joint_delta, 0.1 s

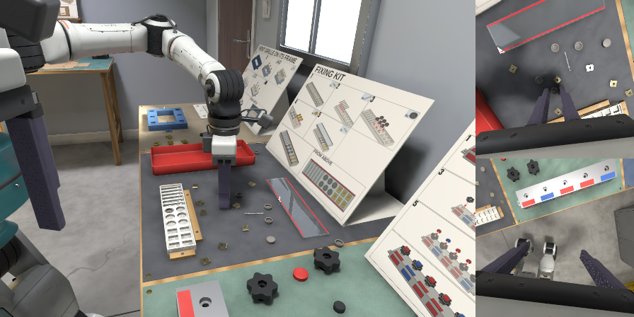R joints 112 43 -87 121 -66 97 -100, 342 -150 213, 0 0 -100, 0 -100 0, 128. L joints 93 56 -105 104 -91 77 58, 450 284 15, 0 0 -100, 18 -98 0, 25. Torso joints 291. Base. Camera 567 -304 412, -13 89 -44, 99 16 3

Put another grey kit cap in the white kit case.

L500500500500500500500484 B500500500
